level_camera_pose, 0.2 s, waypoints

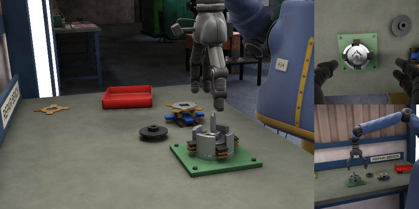R 110 201 809, -1 100 1, -13 -1 99, 128, tips 0 -76 177, 15 75 178, -15 74 178. Base. Camera 347, -1 27 96, 100 4 0
R528550452499600501487499599128t500500500i500500500m500500500 B500500500

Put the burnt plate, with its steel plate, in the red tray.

R529553445499600500478500598129
